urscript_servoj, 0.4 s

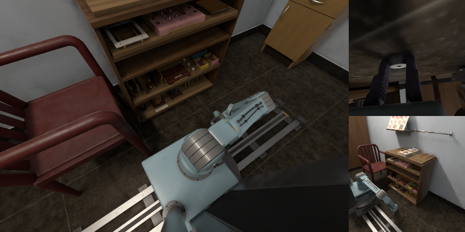R joints 86 96 23 74 -31 48 -154, 249 -382 17, 12 51 -85, -97 24 1, 25. Torso joints 40. Base. Head -31 60. Camera -3 150 1011, 42 -26 -87, -52 -85 0
servoj([1.4981, 1.6829, 0.3944, 1.2996, -0.5352, 0.8381, -2.6808])
rq_move(168)
set_torso([0.040])
set_base([0.000, 0.000, 0.0000])
set_head([-0.5490, 1.0494])

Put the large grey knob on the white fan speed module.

servoj([1.5037, 1.6292, 0.3943, 1.3663, -0.5309, 0.8136, -2.6555])
rq_move(195)
set_base([0.000, 0.000, -0.0001])
set_head([-0.5472, 1.0485])
